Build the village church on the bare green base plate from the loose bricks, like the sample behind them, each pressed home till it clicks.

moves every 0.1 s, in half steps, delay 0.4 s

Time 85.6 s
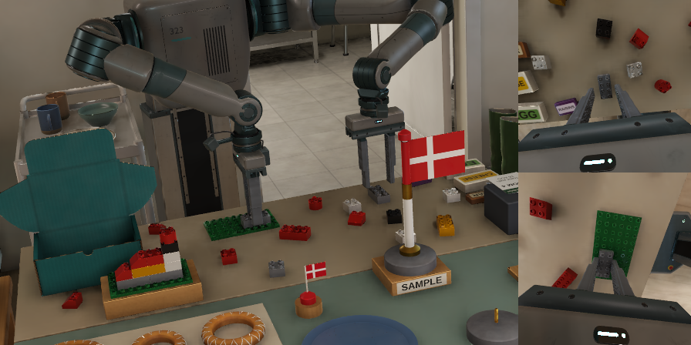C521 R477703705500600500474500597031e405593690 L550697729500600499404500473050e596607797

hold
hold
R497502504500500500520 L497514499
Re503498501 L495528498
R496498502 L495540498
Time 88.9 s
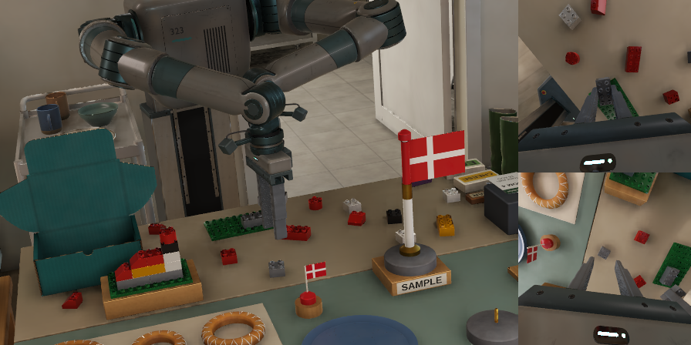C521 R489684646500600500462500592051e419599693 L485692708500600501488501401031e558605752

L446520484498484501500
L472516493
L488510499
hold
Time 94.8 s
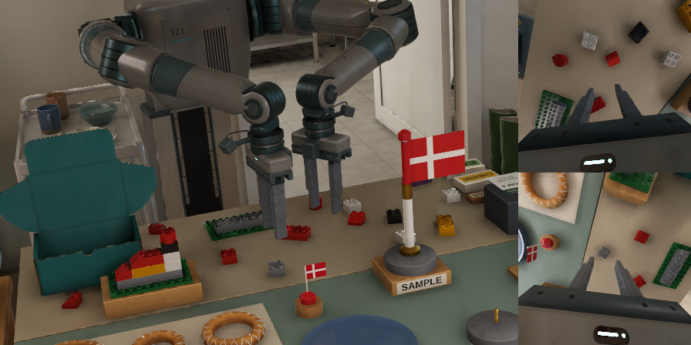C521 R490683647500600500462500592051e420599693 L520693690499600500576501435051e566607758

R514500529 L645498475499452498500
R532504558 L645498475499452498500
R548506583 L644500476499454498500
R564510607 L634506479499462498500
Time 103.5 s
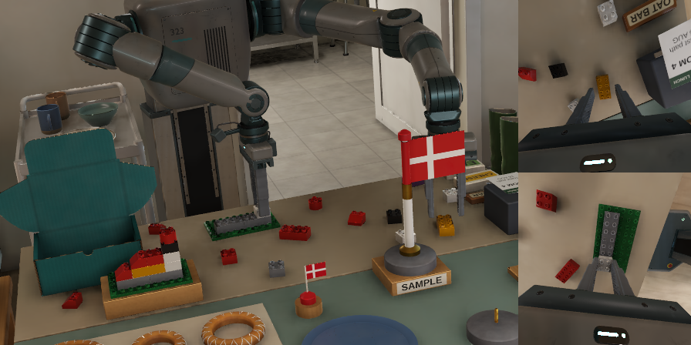C521 R481698706500600500474500596031e409587692 L580697679500600500600500493051e571614763

L495538503
R498494501 L495536504
R498484501 L497526504
R496468502 L497516504500500500460
R490436498500502500500 L498506501500500500460
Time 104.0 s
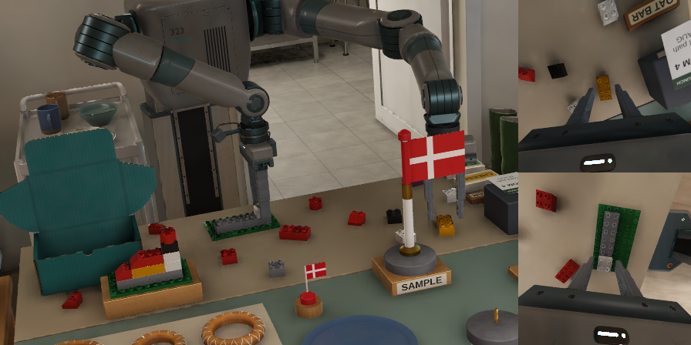C521 R481698706500600500474500596051e409587692 L580699679500600500600500493051e571615763

R480408492500504500500 L496500500500500500467
R455396475500506500500 L496500500
R426404460500510500500e407442504 L496498500
R398428444500512500500 L496484502
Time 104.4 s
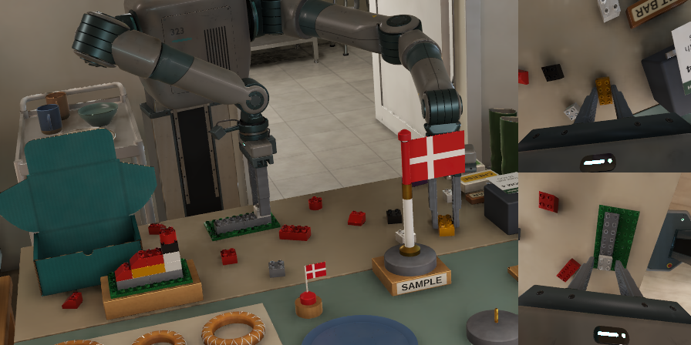C521 R481696706500600500474500596051e409586692 L580704679500600500600500493031e571618762

R381454435500514500500 L493466503
R374478429500514500500 L477438508500506500500
R370492427501514502500e375508502 L451418514498512501500
R372500421501516502500e381514506 L415422522500526500500
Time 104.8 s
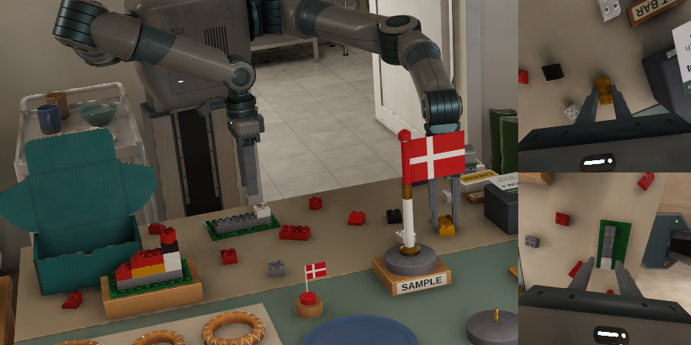C521 R476682703500600500476500597051e400577693 L580704678500600500600500493031e570618762

R375502418501516502500e387518509 L385438528500536500500
R378504412500516500500e393522513 L362462532501546502500e506466504
R380504406500516500500e403522515 L354480534501550502500
R385504402498514501500e407540513 L350488534501552502500
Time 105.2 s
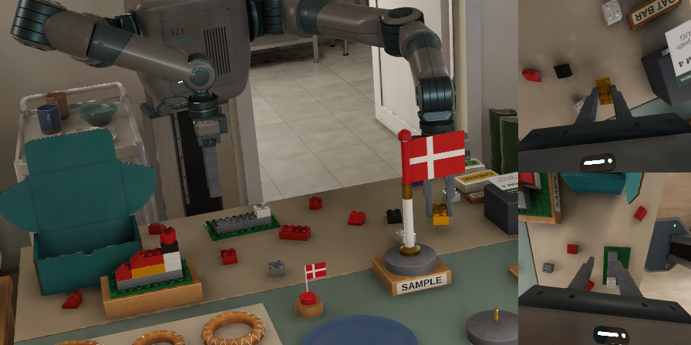C521 R455677691500600500485500599051e379575693 L576695679500600500599500489031e572614764

R388504398498514501500e415550512 L346494535501552502500
R393504396498514501500 L347494537501550502500
R396504392499516503500 L349494536501550502500
R400502388498516501500 L348494534501552502500
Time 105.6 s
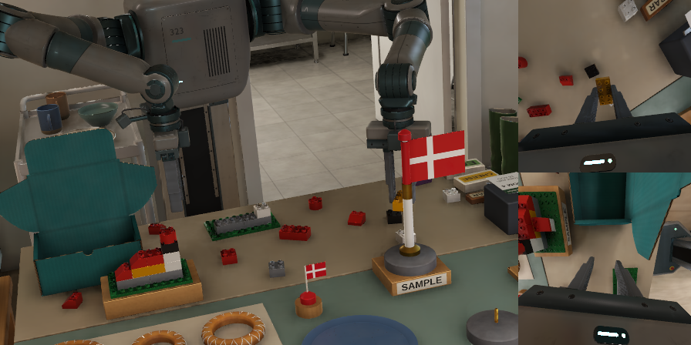C521 R435678677501600500493500600051e360577696 L555689684501600499594499466031e575607766

R406504385498516501500 L348496534501552502500
R406510385498516501500 L349496536500552500500
R406520390498516501500 L349494536500552500500
R403540402498514501500e504538489 L349494536500550500500
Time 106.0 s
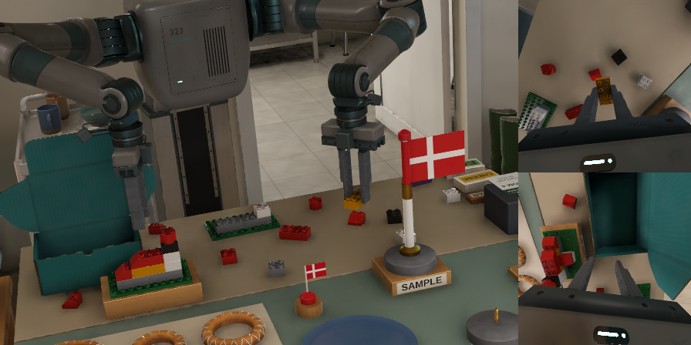C521 R419678660500600500501500600051e348584698 L531688689500600499581499441031e573605764

R402556416498514501500 L351494535501550502500
R409572439498512501500 L351496535501550502500
R421576460 L353498534501550502500
R440566480 L361502533500542500500
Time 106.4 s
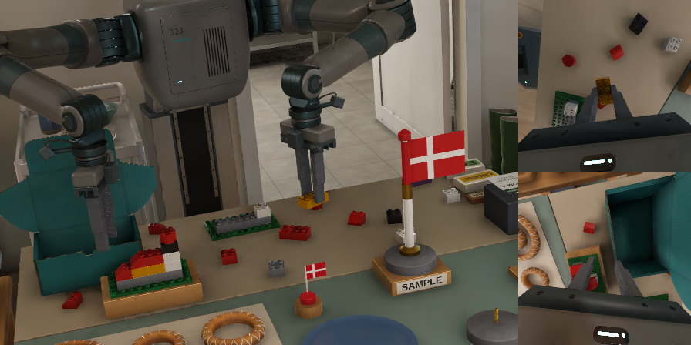C521 R403681642500600501510499600051e344589698 L508688694500600499561499421031e565604757

R461548492498502501500 L377508530500532500500e419504454
R479526499 L407514524500520500500
L441518517
L469516510
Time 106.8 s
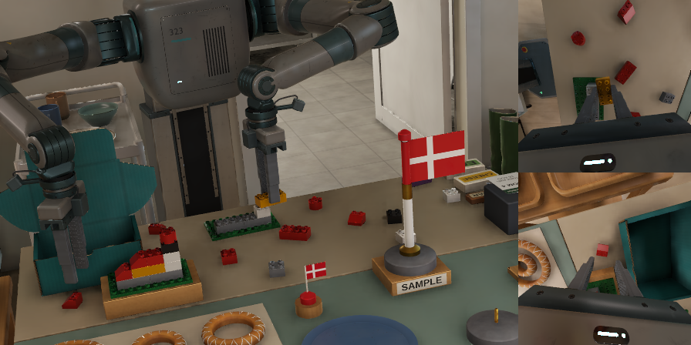C521 R389692632500600501516499599051e342596698 L484687699500600500538500407031e554604749

R502498504 L487512506
hold
hold
hold
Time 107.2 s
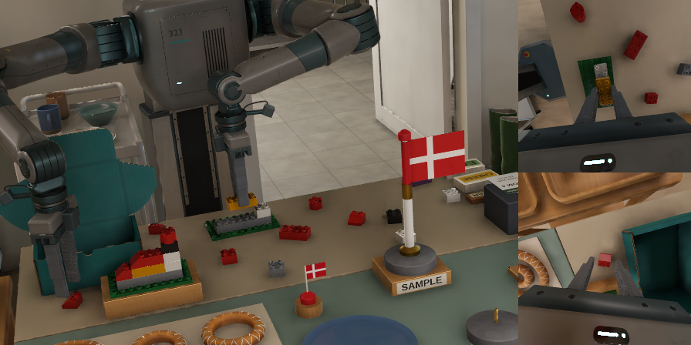C521 R385697631500600500516500599051e341600698 L470690703501600500527500404031e543605743

hold
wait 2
R504496503 L505500502
hold
hold
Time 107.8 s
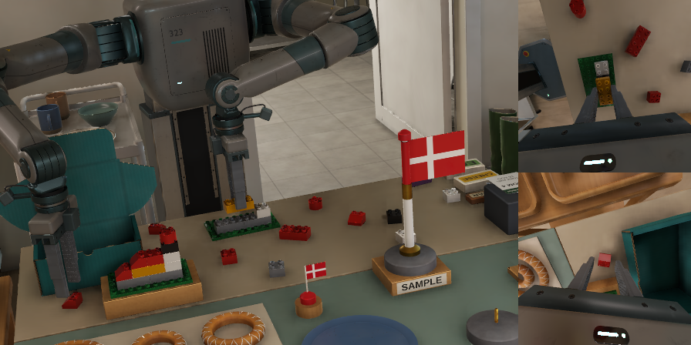C521 R385697631500600500516500599051e341600698 L469691703500600500527500404031e542606743

hold
R502496504 L502498504
hold
hold
L501512502
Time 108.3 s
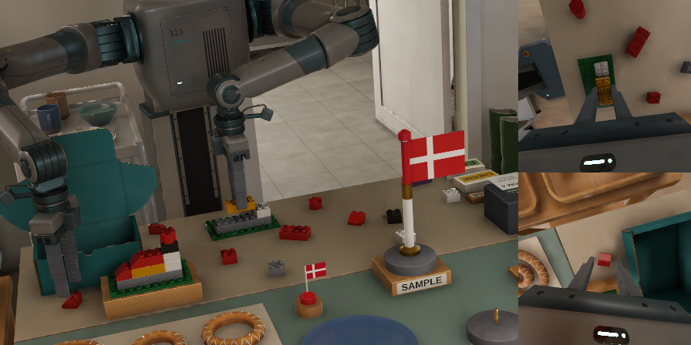C521 R386697631500600500516500599051e341600698 L469691703500600500527500404031e542606743

L501526502
L502530504
L504524503
L504516505
L504512503
L502514504
L501516502
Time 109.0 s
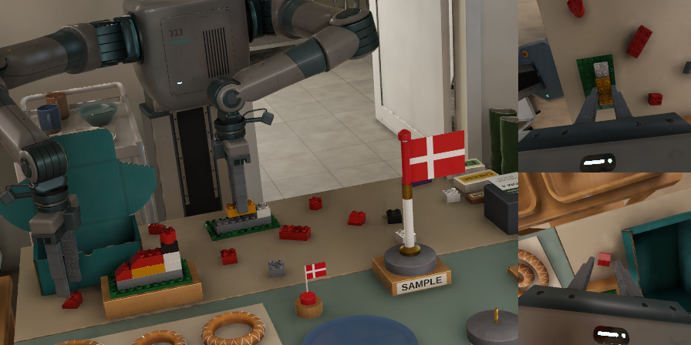C521 R386697631500600500516500599051e341600698 L469694703500600500527500404031e542608743

L501522502
L501528502
L501530502
L501524502
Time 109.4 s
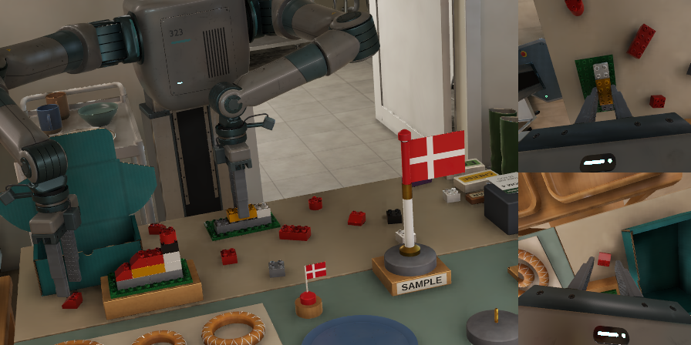C521 R386697631500600500516500599051e341600698 L470697703500600500527500404031e542610743

L501514502
L502504504
L502502504
hold
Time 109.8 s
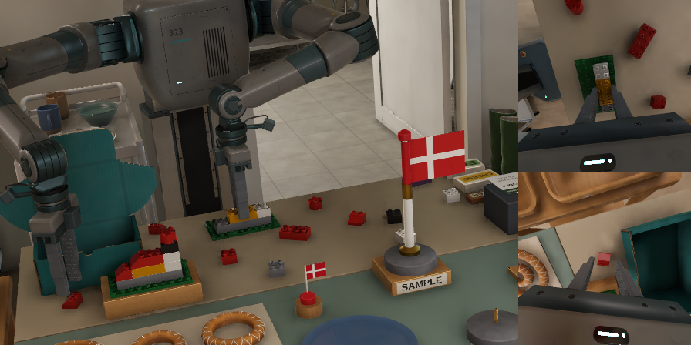C521 R386697631500600500516500599051e341600698 L470697703500600499527499404031e542610743

hold
hold
R499512503500502500500 L501500502500500500520
R501528502
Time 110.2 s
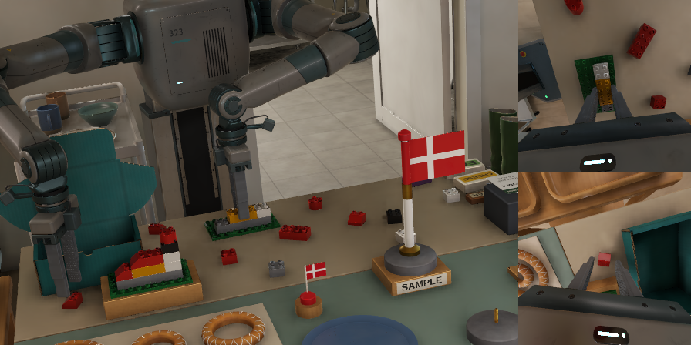C521 R386697631500600500516500599051e341600698 L470697703500600500527500404031e542610743

R501538502e517520490 L501496502
R501538502500502500500e516516492 L499492503
R499526503 L500482504
R502516504498500501460 L504472505
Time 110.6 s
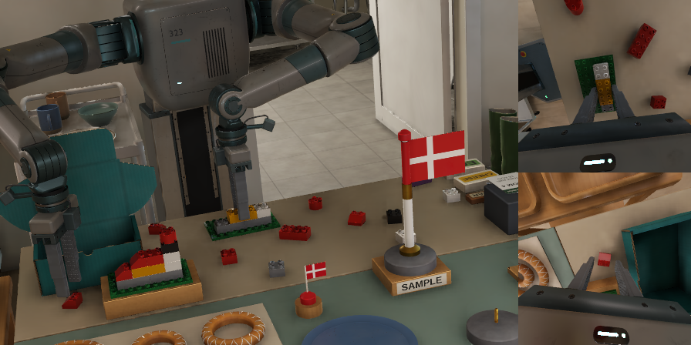C521 R386697631500600500517500599051e341600698 L470698703500600500527500404050e542610743

R502506504498500501460 L522458505
R504500503500500500460 L546450509
R504498503500500500490 L584456513500502500500
R504496503500500500490 L614470517
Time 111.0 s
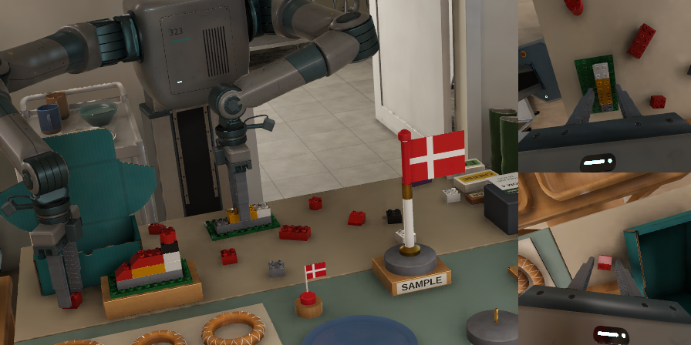C521 R386703631500600500518500598051e342602697 L469697703500600500527500404051e542610743

R503482501500500500490 L637484519501504502500
R504464500 L647494521
R514430491500498500500 L651500524500504500500
R527400487500496500500 L651502524500504500500
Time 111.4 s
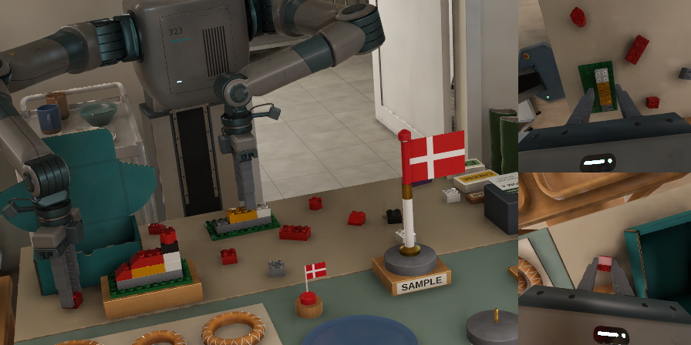C521 R386704631500600500518500598031e343603697 L475690704500600499526499404051e547605745

R547380497500490500500 L651504524500506500500e588500582
R563378521500486500500 L652504523
R572398559498484501500 L652504523501506497500
R577426592498482501500e494448512 L651504524
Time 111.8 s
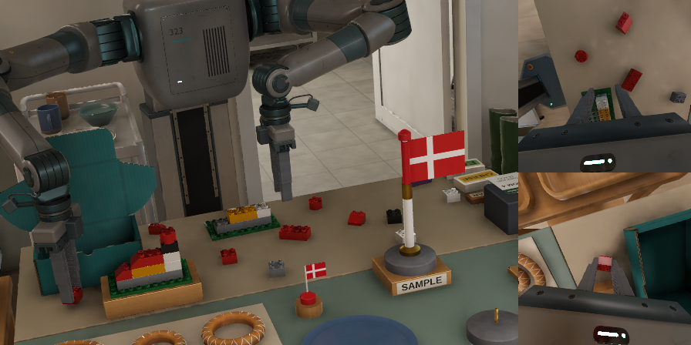C521 R386700630500600500518500598031e342601697 L497689706499600500525500403051e564605757

R579456615500482500500 L650504522501504497500
R582476627502482499500 L650502522500504500500
R588488629503482501500 L652504521500504500500
R594492628503482501500e526478494 L652504523500504500500e544504574
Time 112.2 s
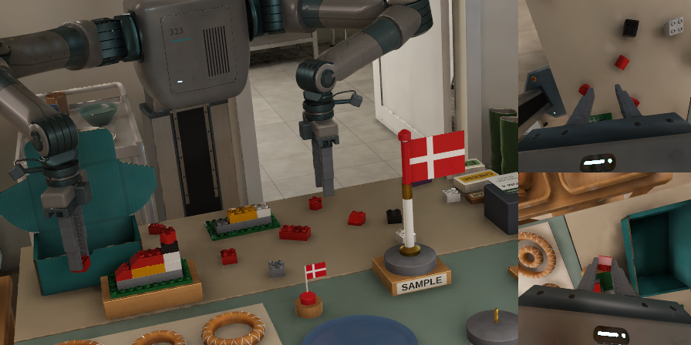C521 R395682632500600500511500599031e344592698 L521690709499600500522500402051e579604770

R602494622502480499500e543474488 L652504523499506498500e539502568
R608494615502480499500e560474482 L652504521
R617494606502480499500 L650504522499506498500
R622494599502482499500 L648508523
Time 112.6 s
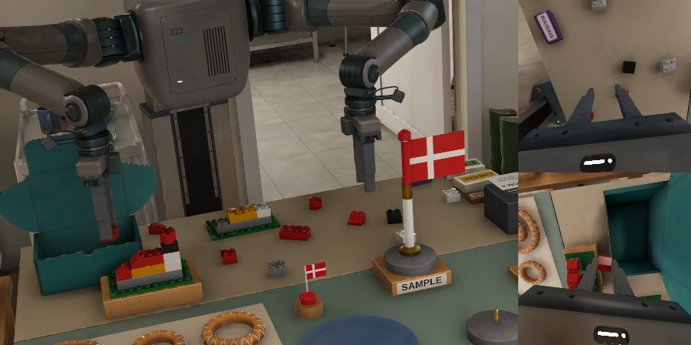C521 R408677650500600499502501600031e342586700 L544690712499600500520500402051e588606783

R625502596502482499500 L638514521
R624510594502482499500 L619522519
R615528598502482499500e612500476 L586526514499502498500
R603544601501482497500 L553526510
